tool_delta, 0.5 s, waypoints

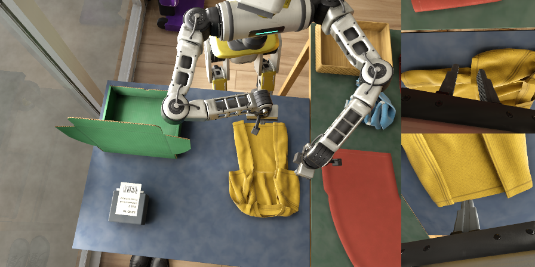R 239 1159 408, 20 98 0, -98 20 10, 0. L 361 1140 224, 0 100 3, -34 2 -94, 35. Base. Camera 1220, 0 96 29, 100 0 0

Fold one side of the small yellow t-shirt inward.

R500484542505502500500 L504528531497501472500 B500500500
